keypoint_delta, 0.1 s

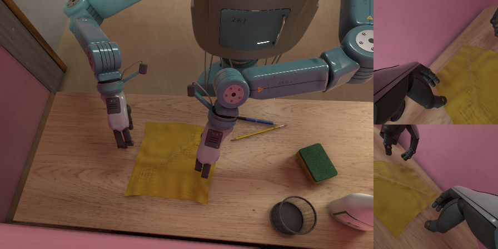R -215 658 277, 1 99 -14, 7 -14 -99, 38, tips 15 21 125, 21 74 125, 4 73 125. L -3 653 200, -8 100 3, 28 0 96, 38, tips 15 -20 125, 22 -73 126, 4 -74 125. Camera 717, -7 91 42, 100 8 0

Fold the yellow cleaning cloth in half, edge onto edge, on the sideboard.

R515497467512498512502506519i499500500 L498501496502500505500500496t500500500i500500500m500500500
